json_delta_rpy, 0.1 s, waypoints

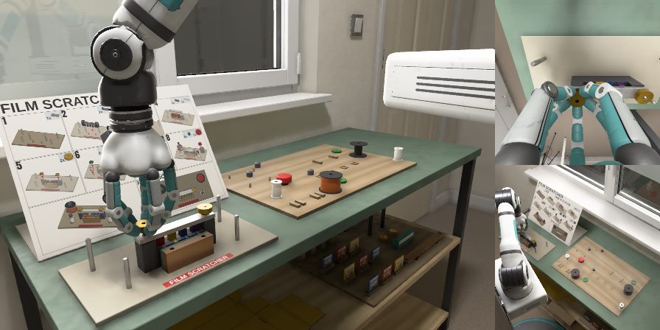R 271 573 851, 0 0 -100, -58 -81 0, 20, tips 0 -19 147, 17 -6 147, 11 14 147, -11 14 147, -18 -6 146. Base. Camera -280 626 1103, 88 -37 -29, -39 -92 -2

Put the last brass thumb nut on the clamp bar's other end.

{"arm": {"position": {"x": 0.8, "y": 0.1, "z": -4.1}, "rotation": {"roll": -0.1, "pitch": 0.0, "yaw": -1.5}, "grip": 0.03, "thumb": {"thumb_x": 0.0, "thumb_y": 15.9, "thumb_z": -9.0}, "index": {"index_x": -19.0, "index_y": 8.0, "index_z": -12.0}, "middle": {"middle_x": -9.9, "middle_y": -17.9, "middle_z": -12.0}, "ring": {"ring_x": 12.9, "ring_y": -18.0, "ring_z": -13.0}, "little": {"little_x": 16.8, "little_y": 3.8, "little_z": -8.9}}, "base": {"forward": -0.1, "left": 0.0, "turn_left": 0.0}}
